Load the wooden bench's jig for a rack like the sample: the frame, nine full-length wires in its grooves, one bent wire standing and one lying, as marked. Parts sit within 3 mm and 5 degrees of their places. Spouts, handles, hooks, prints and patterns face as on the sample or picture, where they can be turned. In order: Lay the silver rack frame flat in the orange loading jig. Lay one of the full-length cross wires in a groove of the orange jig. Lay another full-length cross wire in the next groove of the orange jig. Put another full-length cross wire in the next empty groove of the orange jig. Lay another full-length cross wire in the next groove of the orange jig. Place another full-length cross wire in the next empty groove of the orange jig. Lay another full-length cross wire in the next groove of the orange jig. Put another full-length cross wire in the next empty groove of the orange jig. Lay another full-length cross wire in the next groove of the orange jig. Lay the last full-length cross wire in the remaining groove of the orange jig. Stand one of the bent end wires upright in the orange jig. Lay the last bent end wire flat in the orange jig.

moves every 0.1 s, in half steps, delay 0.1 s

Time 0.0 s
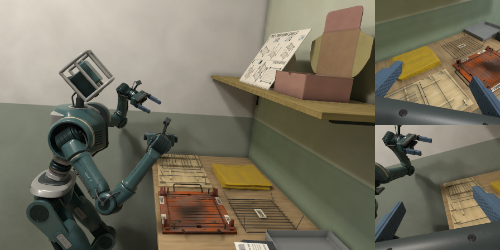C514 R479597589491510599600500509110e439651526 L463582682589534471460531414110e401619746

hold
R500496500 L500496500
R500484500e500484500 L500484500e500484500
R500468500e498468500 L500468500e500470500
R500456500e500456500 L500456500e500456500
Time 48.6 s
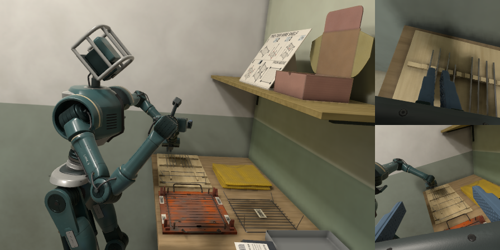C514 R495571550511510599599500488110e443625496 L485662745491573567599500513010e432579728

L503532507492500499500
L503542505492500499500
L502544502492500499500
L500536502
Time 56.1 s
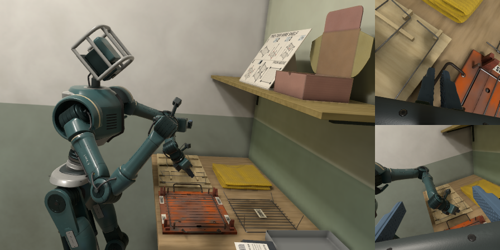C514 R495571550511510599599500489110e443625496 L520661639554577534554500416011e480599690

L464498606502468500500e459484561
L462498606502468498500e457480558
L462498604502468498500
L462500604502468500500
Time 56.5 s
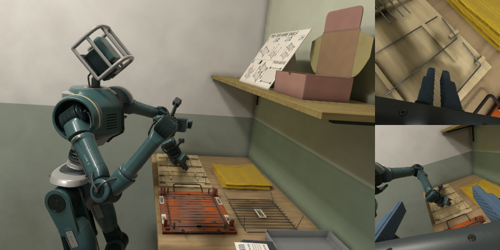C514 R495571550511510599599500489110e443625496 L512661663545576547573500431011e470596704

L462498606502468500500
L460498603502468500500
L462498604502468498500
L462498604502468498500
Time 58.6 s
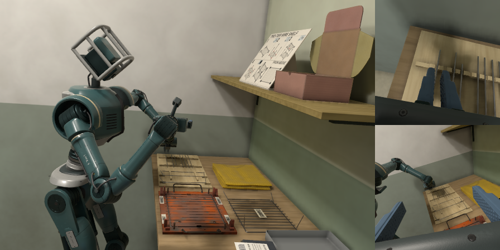C514 R495571550511510599599500489110e443625496 L481663743493574567599500511011e429577729

L504546503494500499500
L502538500496500499500
L500526500
L500514500
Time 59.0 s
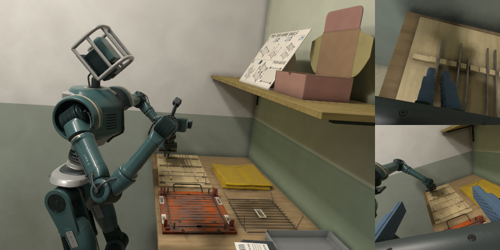C514 R495571550511510599599500488110e443625496 L482672743493578563599500512011e432580728

hold
L500500500
L500500500500500500489
L500500500
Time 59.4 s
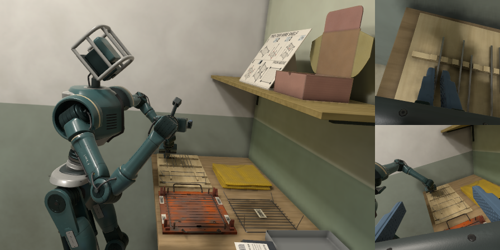C514 R495571550511510599599500489110e443625496 L482674743493578562599499512011e433581728

hold
hold
hold
hold
L500480500
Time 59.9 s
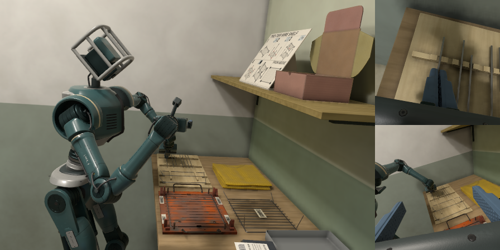C514 R495571550511510599599500489110e443625496 L482674743493578562599500512002e433581728

L501458496
L507440483500506500500
L514434462500512500500
L524454435500520500500
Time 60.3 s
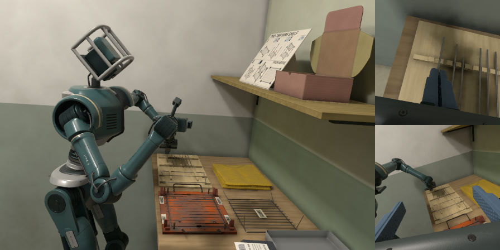C514 R495571550511510599599500489110e443625496 L483664741495578562600499508002e430578729

L533482412500526500500
L539496401500528502500
L537500400500530502500
L537502400500530500500e553522486
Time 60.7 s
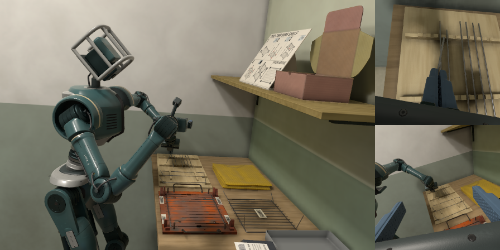C514 R495571550511510599599500489110e443625496 L490659721507578562599500489002e433580728

L537502400500530500500
L540500399500530500500
L536502398498530500500
L535500400498530500500
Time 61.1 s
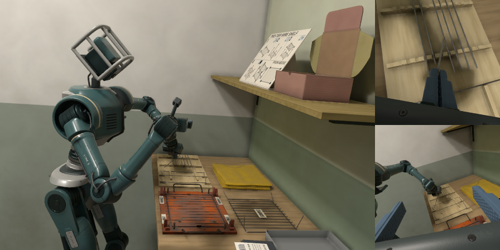C514 R495571550511510599599500488110e443625496 L499660699521578559594500466002e446585723

L537502400500530500500
L538502398500530500500e563526455
L536500398500530500500e562522451
L536500398498530500500e559520446
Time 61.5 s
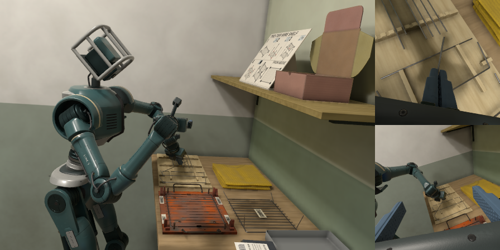C514 R495571550511510599599500488110e443625496 L507660676534578552584500445002e459592715

L536502398498530500500e555518446
L536500398500530500500e553516441
L536500396500530500500
L536500396500530500500
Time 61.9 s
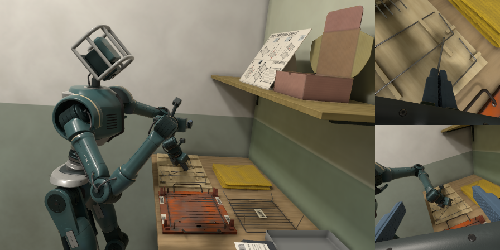C514 R495571550511510599599500488110e443625496 L514660653545578543569500427002e472596702

L536500398498530500500
L536500398498530500500
L534500396500532500500e534502432
L534500396500532500500e532496432
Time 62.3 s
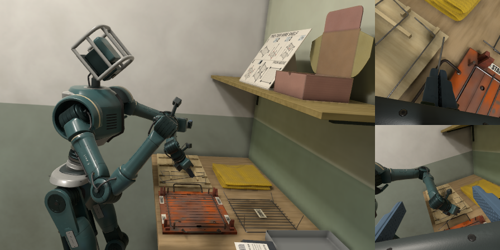C514 R495571550511510599599500488110e443625496 L522660631554578531550500414002e481599688

L534500396498530500500
L534500398498530500500
L532502398500530500500
L528506405500528500500
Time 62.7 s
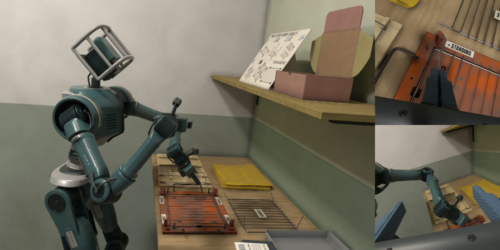C514 R495571550511510599599500488110e443625496 L530660608560578518529500404002e488599672

L526512419498524500500
L518522448498516500500
L508530473500508500500
L501520492
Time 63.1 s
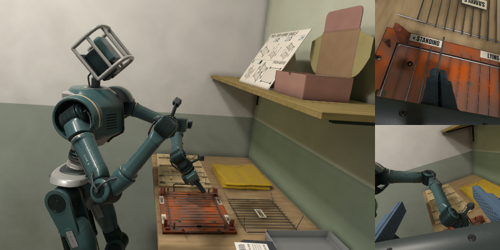C514 R495571550511510599599500488110e443625496 L535664592561578508514499401002e489601660

hold
L500500502498500500500
hold
hold
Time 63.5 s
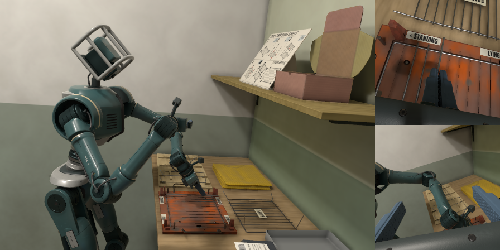C514 R495571550511510599599500489110e443625496 L535665592562578507513499401002e489602659

L500514500
L500530500
L500538502
L500540502e495512493
